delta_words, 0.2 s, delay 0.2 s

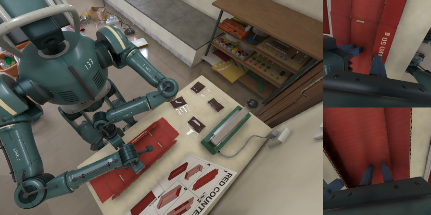R -107 764 113, 0 100 0, 68 0 -74, 24. L -176 732 181, 26 92 -28, -61 38 69, 0. Base. Camera 779, 2 87 49, 100 -3 0

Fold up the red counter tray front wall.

R left 3 down 10 away 1 tipleft 1 open 1 L away 3 tipaway 1 tipleft 1 B500500500
